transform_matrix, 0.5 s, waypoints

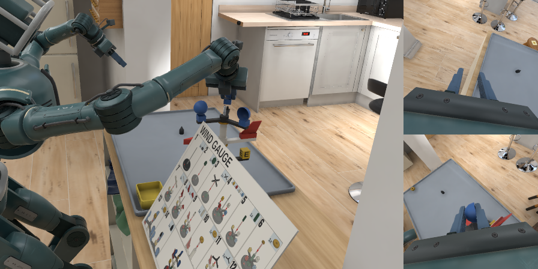R 638 -204 1077, 34 58 -74, 87 -50 1, 22. L 403 342 1046, 66 11 -74, 17 -99 0, 35. Base. Camera 193 -1227 1450, 31 86 -41, 95 -32 4
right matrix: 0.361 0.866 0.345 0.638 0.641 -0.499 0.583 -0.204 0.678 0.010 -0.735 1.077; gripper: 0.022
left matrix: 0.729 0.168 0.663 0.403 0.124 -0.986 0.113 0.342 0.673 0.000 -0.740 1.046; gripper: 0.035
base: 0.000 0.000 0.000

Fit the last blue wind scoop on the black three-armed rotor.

right matrix: 0.359 0.866 0.348 0.638 0.644 -0.500 0.579 -0.204 0.675 0.017 -0.737 1.059; gripper: 0.000
